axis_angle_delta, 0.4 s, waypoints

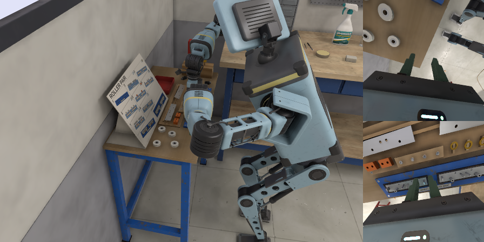R 458 -112 70, 0 1 -100, 0 -100 -1, 24. L 385 184 89, 0 0 -100, -99 -13 0, 44. Base. Camera 243 1217 951, 16 -78 -61, -98 -21 1

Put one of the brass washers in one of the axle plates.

right position: 4.2 -15.3 -1.0; rotation: -0.26 -0.96 0.09 0.4
left position: 12.9 1.9 -0.8; rotation: 0.00 0.00 1.00 18.2
base: 0.0 0.0 0.0
